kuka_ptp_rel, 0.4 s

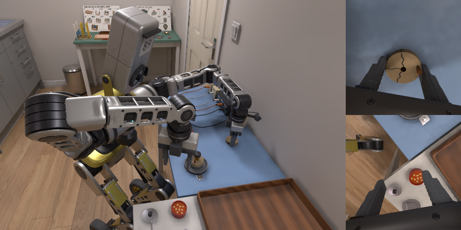R joints 149 25 -124 108 -40 77 132, 351 -92 157, 0 0 -100, 95 31 0, 62. L joints 104 61 -100 106 -83 90 -116, 428 284 15, 0 0 -100, 33 -94 0, 55. Torso joints 231. Base. Camera 568 -480 663, -43 69 -58, 84 54 3

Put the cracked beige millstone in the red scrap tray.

R: GRIP(65.5)
L: PTP_REL {A1 5.72, A2 -0.52, A3 4.60, A4 1.49, A5 5.72, A6 7.93, A7 3.02}
L: GRIP(49.0)
